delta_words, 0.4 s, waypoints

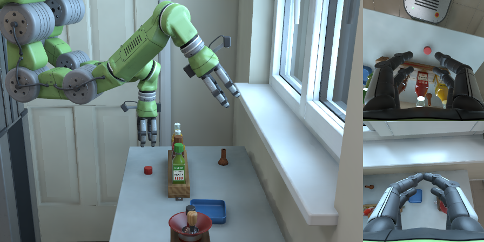R 129 321 1149, 61 79 0, 0 0 -100, 0, tips 18 -6 146, 18 7 145, -18 24 146, -18 -24 146. L -121 582 1501, -3 100 -2, -21 2 98, 44, tips 19 30 147, 18 -30 147, -18 -30 147, -18 30 146. Base. Camera 719, 0 32 95, 100 -1 0

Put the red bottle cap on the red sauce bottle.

R right 1t500502499i500498499m500500500r500500500 L left 12 down 88 away 5 tipaway 2 ccw 19 tipright 1 open 1t500500500i500501500m500500500r500500500 B500500500
